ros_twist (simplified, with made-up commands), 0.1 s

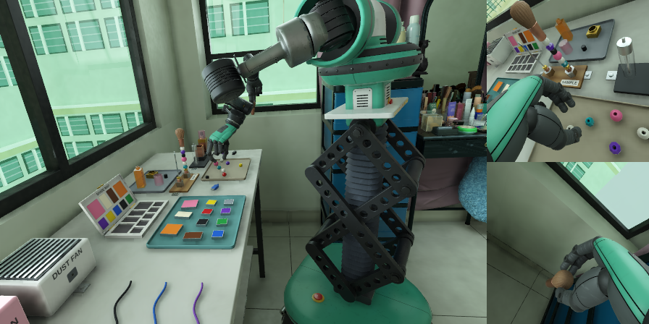R 577 -223 207, 0 -2 -100, 50 -86 2, 26, tips 14 25 124, 24 66 125, 6 66 125, -10 43 56, -22 42 51. L 473 187 60, 10 0 -99, -35 -94 -4, 32, tips 15 -22 125, 24 -69 126, 6 -68 126, -10 -40 66, -22 -39 59. Base. Camera -242 971 414, 57 -75 -34, -81 -58 -8

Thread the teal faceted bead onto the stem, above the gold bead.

right_twist: {linear: {x: 0.000, y: 0.000, z: 0.000}, angular: {x: 0.00, y: 0.00, z: 0.00}}
right_gripper: {position: 0.012}
right_thumb: {thumb_x: 0.000, thumb_y: 0.000, thumb_z: 0.000}
right_index: {index_x: 0.000, index_y: 0.000, index_z: 0.000}
right_middle: {middle_x: 0.000, middle_y: 0.000, middle_z: 0.000}
right_ring: {ring_x: 0.000, ring_y: 0.000, ring_z: 0.000}
right_little: {little_x: 0.000, little_y: 0.000, little_z: 0.000}
left_twist: {linear: {x: 0.014, y: -0.050, z: -0.077}, angular: {x: 0.00, y: 0.00, z: 0.00}}
left_gripper: {position: 0.024}
left_thumb: {thumb_x: 0.000, thumb_y: 0.032, thumb_z: 0.000}
left_index: {index_x: 0.000, index_y: 0.017, index_z: 0.000}
left_middle: {middle_x: 0.000, middle_y: 0.000, middle_z: 0.000}
left_ring: {ring_x: 0.000, ring_y: 0.000, ring_z: 0.000}
left_little: {little_x: 0.000, little_y: 0.000, little_z: 0.000}
cmd_vel: {linear: {x: 0.000, y: 0.000}, angular: {z: 0.00}}
